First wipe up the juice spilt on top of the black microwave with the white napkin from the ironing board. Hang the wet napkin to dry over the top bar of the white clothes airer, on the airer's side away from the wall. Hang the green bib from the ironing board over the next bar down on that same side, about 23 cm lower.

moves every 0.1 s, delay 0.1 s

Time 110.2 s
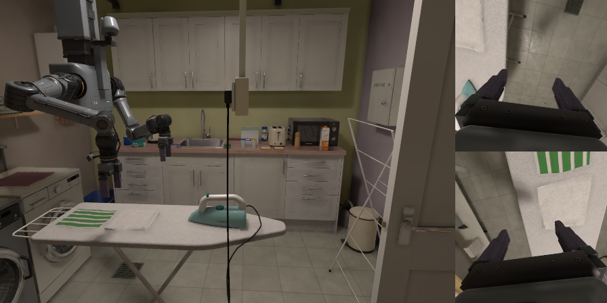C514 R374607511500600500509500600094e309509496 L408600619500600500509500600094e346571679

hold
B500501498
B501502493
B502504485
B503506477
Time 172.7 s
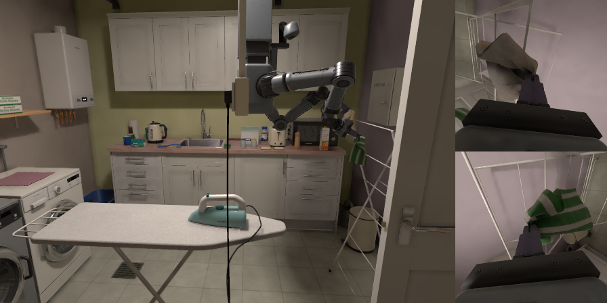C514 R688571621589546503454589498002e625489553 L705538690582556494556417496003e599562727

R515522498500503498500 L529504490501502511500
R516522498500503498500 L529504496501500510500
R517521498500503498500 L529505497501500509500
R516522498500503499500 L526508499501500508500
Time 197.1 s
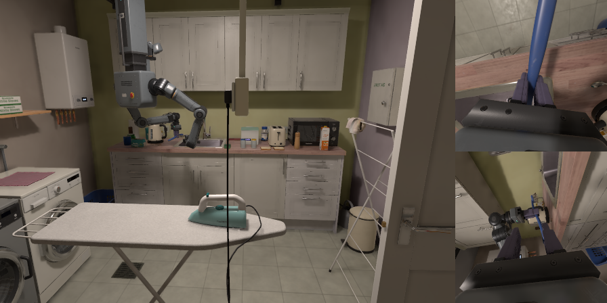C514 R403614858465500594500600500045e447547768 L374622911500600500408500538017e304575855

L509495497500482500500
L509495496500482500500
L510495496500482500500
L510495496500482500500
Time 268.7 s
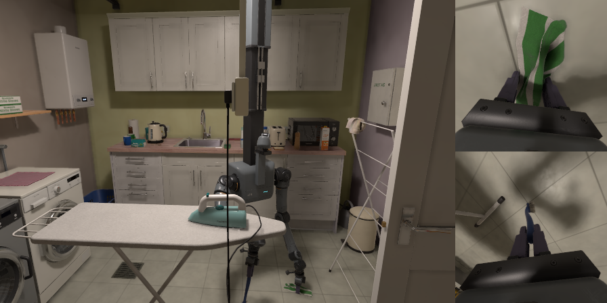C514 R532804626485596477550527582014e483711610 L631877676500600500543500590049e604747719

L499502501
L499502500500500500495
hold
L499502500500500500495
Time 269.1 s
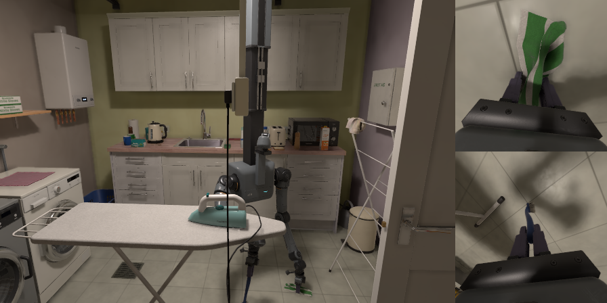C514 R533804626485596477550527582014e483711610 L632877676500600500543500590038e605747718

hold
L499501500500500500495
hold
L499501500500500500495
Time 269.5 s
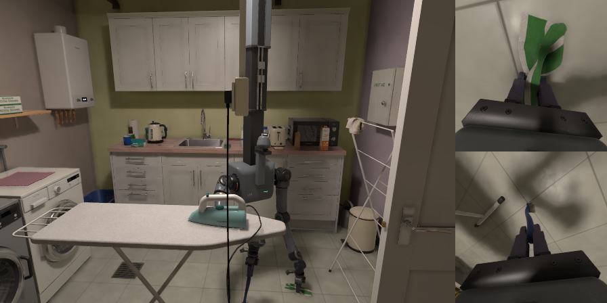C514 R532804626485596477550527582014e483711610 L632877676500600500543500590028e604747718

hold
L499502500500500500495
hold
L499502501500500500495
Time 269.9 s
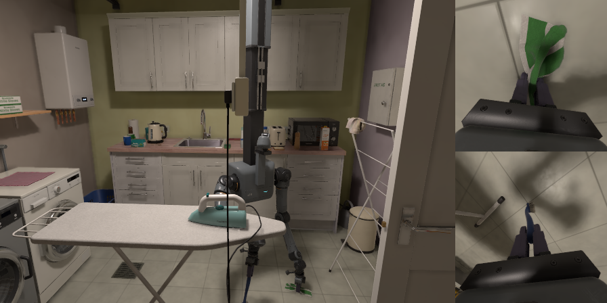C514 R533804626485596477550527582014e483711610 L631877676500600500543500590018e605747718

L499501501
L499501501500500500496
hold
L500502500500500500497
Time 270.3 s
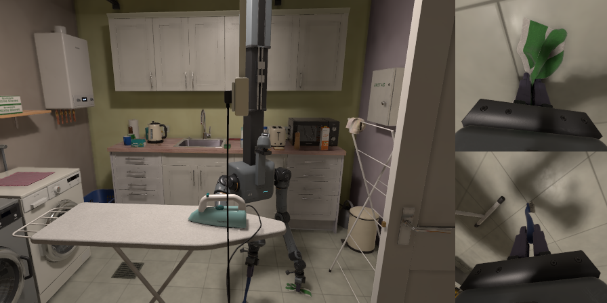C514 R532804626485596477550527582014e483711610 L631877676500600500543500590010e604747718

hold
hold
L499501500
hold
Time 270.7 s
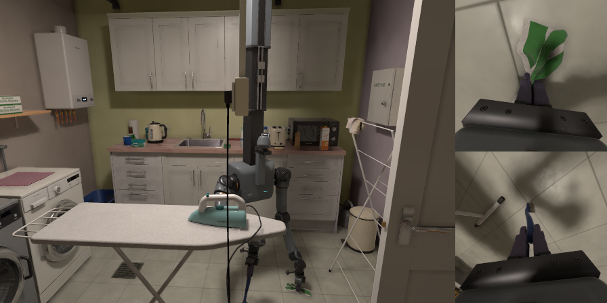C514 R532804626485596477550527582014e483711610 L631877676500600500543500590008e604747718

L499501500500500500497
L499501500500500500505
L499501500500500500505
L499502500
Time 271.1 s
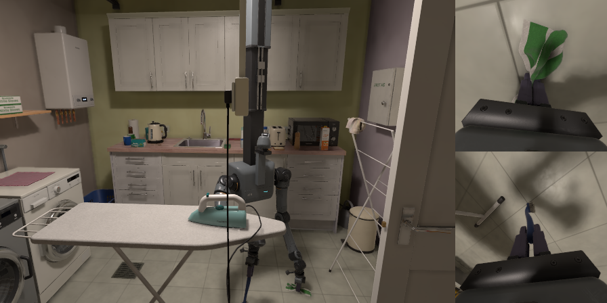C514 R533804626485596477550527582014e483711610 L631877676500600500543500590006e604747718

hold
hold
hold
L499501500
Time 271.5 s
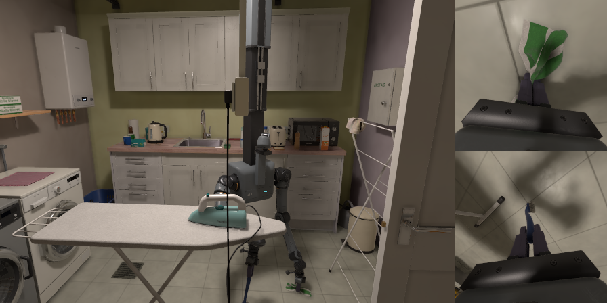C514 R533804626485596477550527582014e483711610 L631877676500600500543500590006e604747718

hold
hold
hold
L500497500
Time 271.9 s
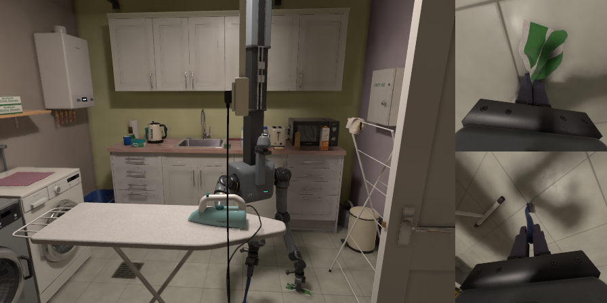C514 R533804626485596477550527582014e483711610 L631877676500600500543500590006e604747718

L501491500499500499500
L502481499499500498500
L503473499499500497500
L503468498498500496500
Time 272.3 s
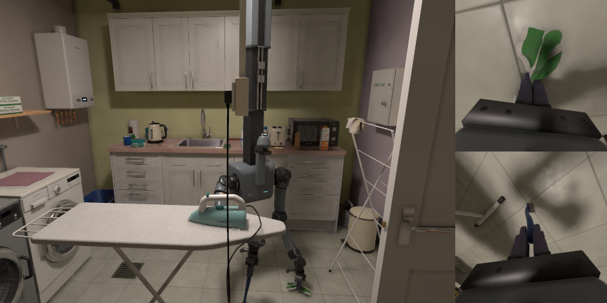C514 R532804626485596477550527582014e483711610 L632869676503600499543500590006e597747727

L504466497498500496500
L505466496498500496500
L508465493498500496500
L512463488498499495500
